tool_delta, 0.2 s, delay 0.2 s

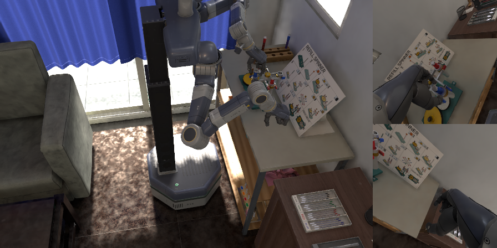R 363 1027 903, 0 100 0, 99 0 17, 33, tips 15 14 124, 15 79 125, 7 44 74, -10 40 66, -22 40 60. L 332 1033 1247, 1 100 1, -93 1 35, 20, tips 15 -22 124, 15 -71 125, 7 -43 73, -10 -40 64, -22 -40 58. Base. Camera 2069, -1 75 66, 100 2 0

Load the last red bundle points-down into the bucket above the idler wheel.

Rt500500500i500499500m500500500r500500499l500500500 L493500476500500500499t500500500i500500500m500500500r500500502l500501501 B500500500
